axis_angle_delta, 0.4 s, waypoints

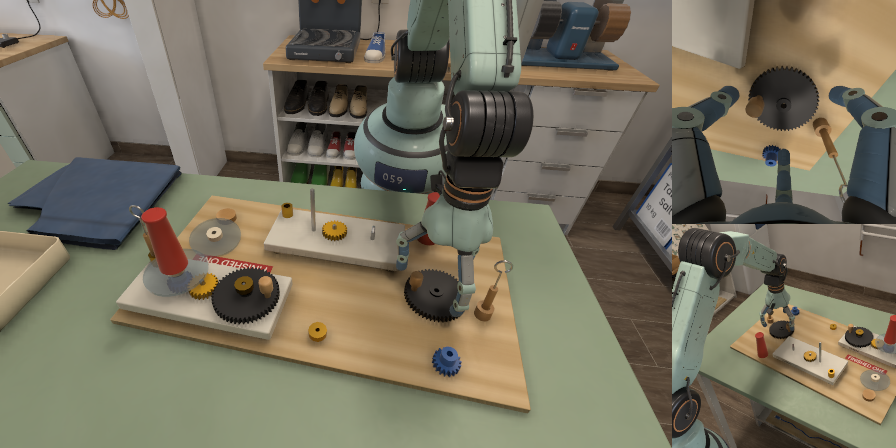R 503 131 886, 1 0 -100, 10 100 0, 110, tips 0 -63 147, 54 32 146, -55 31 147. Base. Camera 924 84 1318, -73 -22 -65, -30 95 1

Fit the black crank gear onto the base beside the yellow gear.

position: 0.0 0.0 -3.7; gripper: 11.1; thumb: 0.0 0.0 0.0; index: 0.0 0.0 0.0; middle: 0.0 0.0 0.0
base: 0.0 0.0 0.0
